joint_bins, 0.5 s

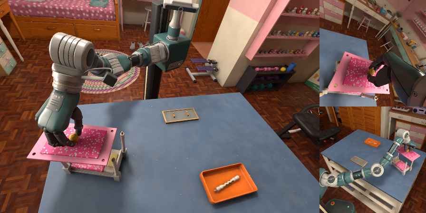R joints 117 70 -66 47 45 -96 18, 447 -714 230, 1 2 -100, 55 -84 -1, 15, tips 15 30 124, 22 62 127, 4 59 126, -10 40 66, -21 39 59. Torso joints 443. Base. Camera 733 -696 611, -48 49 -72, 60 79 13

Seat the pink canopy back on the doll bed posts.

109 151 131 186 137 118 167 1 128 128 128 128 128 128 128 128 128 128 128 128 128 128 128 128 128 128 128
